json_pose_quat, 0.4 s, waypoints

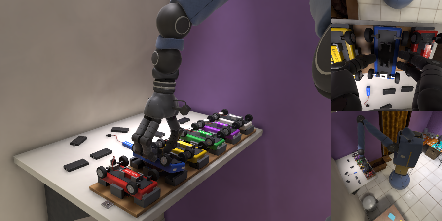R 346 -613 869, 6 11 -99, 67 73 12, 52, tips 0 -38 166, 15 37 167, -15 36 167. Base. Camera 356 109 1231, -4 -95 -31, -100 3 3
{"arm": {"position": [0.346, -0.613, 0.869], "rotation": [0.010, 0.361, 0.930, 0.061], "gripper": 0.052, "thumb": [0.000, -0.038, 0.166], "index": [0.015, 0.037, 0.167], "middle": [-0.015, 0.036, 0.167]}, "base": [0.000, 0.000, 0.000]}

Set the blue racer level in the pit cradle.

{"arm": {"position": [0.348, -0.615, 0.869], "rotation": [0.002, 0.354, 0.935, 0.032], "gripper": 0.036, "thumb": [0.000, -0.034, 0.164], "index": [0.015, 0.034, 0.166], "middle": [-0.015, 0.034, 0.166]}, "base": [0.000, 0.000, -0.001]}
